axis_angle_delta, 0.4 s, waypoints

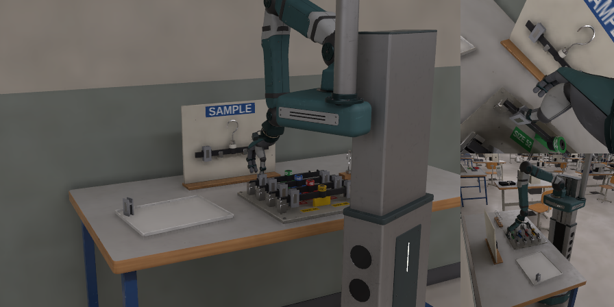R 470 -112 83, -2 1 -100, 95 -30 -2, 42, tips 15 19 124, 21 76 125, 4 76 125. Base. Camera -796 1296 593, 69 -69 -23, -71 -70 -1

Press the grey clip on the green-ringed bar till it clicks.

position: 0.0 0.1 0.8; rotation: -0.34 -0.94 0.02 1.0; gripper: 4.5; thumb: 0.1 -0.4 0.2; middle: 0.0 0.0 0.0
base: 0.0 0.0 0.0
